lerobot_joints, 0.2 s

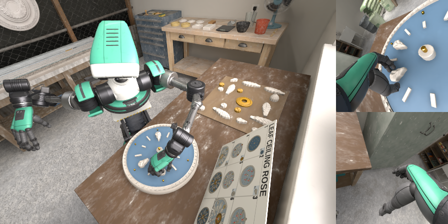R joints 112 129 -41 136 109 -95 33, 285 -414 1021, -2 2 -100, 93 -36 -2, 96, tips 15 -12 123, 21 106 124, 4 107 126, -12 107 121, -28 104 102. L joints 109 24 -85 73 118 -72 -67, 596 -14 840, 13 -4 -99, 33 94 0, 38, tips 15 -20 124, 24 -74 126, 6 -73 125, -10 -40 62, -21 -40 55. Torso joints 107. Base. Camera 919 -79 1486, -68 28 -68, 46 88 -10
{"right_j1.pos": 111.8, "right_j2.pos": 128.9, "right_j3.pos": -41.1, "right_j4.pos": 136.3, "right_j5.pos": 108.8, "right_j6.pos": -94.9, "right_j7.pos": 33.1, "right_grip.pos": 100, "right_thumb_x.pos": 15.1, "right_thumb_y.pos": -12.2, "right_thumb_z.pos": 123.0, "right_index_x.pos": 21.1, "right_index_y.pos": 105.9, "right_index_z.pos": 124.1, "right_middle_x.pos": 3.9, "right_middle_y.pos": 106.7, "right_middle_z.pos": 125.5, "right_ring_x.pos": -12.2, "right_ring_y.pos": 106.9, "right_ring_z.pos": 121.3, "right_little_x.pos": -28.3, "right_little_y.pos": 104.3, "right_little_z.pos": 102.3, "left_j1.pos": 108.8, "left_j2.pos": 24.0, "left_j3.pos": -84.6, "left_j4.pos": 72.5, "left_j5.pos": 118.0, "left_j6.pos": -71.6, "left_j7.pos": -66.9, "left_grip.pos": 40, "left_thumb_x.pos": 15.2, "left_thumb_y.pos": -20.0, "left_thumb_z.pos": 124.1, "left_index_x.pos": 24.0, "left_index_y.pos": -73.8, "left_index_z.pos": 125.6, "left_middle_x.pos": 6.5, "left_middle_y.pos": -72.9, "left_middle_z.pos": 125.0, "left_ring_x.pos": -9.7, "left_ring_y.pos": -40.1, "left_ring_z.pos": 61.6, "left_little_x.pos": -21.5, "left_little_y.pos": -39.8, "left_little_z.pos": 55.5, "t1.pos": 106.9, "forward.pos": 0.0, "left.pos": 0.0, "turn_left.pos": 0.0}

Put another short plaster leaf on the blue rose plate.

{"right_j1.pos": 111.8, "right_j2.pos": 128.8, "right_j3.pos": -40.9, "right_j4.pos": 136.3, "right_j5.pos": 108.9, "right_j6.pos": -95.0, "right_j7.pos": 33.1, "right_grip.pos": 100, "right_thumb_x.pos": 14.9, "right_thumb_y.pos": -12.0, "right_thumb_z.pos": 123.1, "right_index_x.pos": 21.1, "right_index_y.pos": 105.6, "right_index_z.pos": 124.3, "right_middle_x.pos": 3.9, "right_middle_y.pos": 106.5, "right_middle_z.pos": 125.5, "right_ring_x.pos": -12.1, "right_ring_y.pos": 106.7, "right_ring_z.pos": 121.3, "right_little_x.pos": -28.3, "right_little_y.pos": 103.7, "right_little_z.pos": 102.7, "left_j1.pos": 111.4, "left_j2.pos": 24.3, "left_j3.pos": -85.6, "left_j4.pos": 72.6, "left_j5.pos": 120.1, "left_j6.pos": -72.2, "left_j7.pos": -66.5, "left_grip.pos": 43, "left_thumb_x.pos": 15.2, "left_thumb_y.pos": -18.0, "left_thumb_z.pos": 124.1, "left_index_x.pos": 24.0, "left_index_y.pos": -75.8, "left_index_z.pos": 125.6, "left_middle_x.pos": 6.5, "left_middle_y.pos": -74.9, "left_middle_z.pos": 125.0, "left_ring_x.pos": -9.8, "left_ring_y.pos": -40.1, "left_ring_z.pos": 63.6, "left_little_x.pos": -20.5, "left_little_y.pos": -38.6, "left_little_z.pos": 58.0, "t1.pos": 106.3, "forward.pos": -0.1, "left.pos": 0.1, "turn_left.pos": 0.0}
